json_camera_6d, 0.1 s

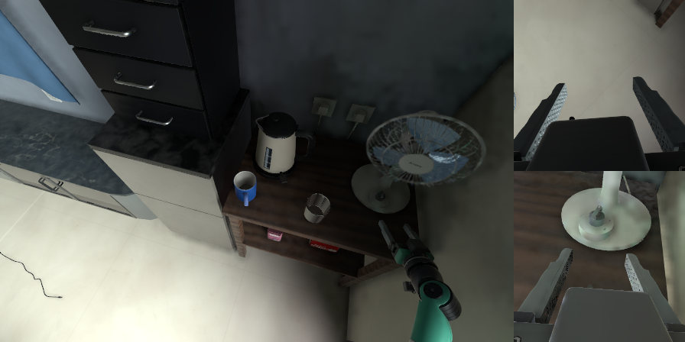R 426 171 718, 13 -45 89, 99 13 -8, 64. L -189 607 672, -26 14 96, 84 -45 29, 80. Camera 1532, 0 -54 -84
{"right": {"position": [0.426, 0.171, 0.718], "rotation": [0.078, -0.886, -0.458, 0.989, 0.128, -0.078], "gripper": 0.064}, "left": {"position": [-0.189, 0.607, 0.672], "rotation": [-0.474, -0.881, -0.001, 0.842, -0.453, 0.293], "gripper": 0.080}}

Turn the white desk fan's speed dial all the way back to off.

{"done": true}
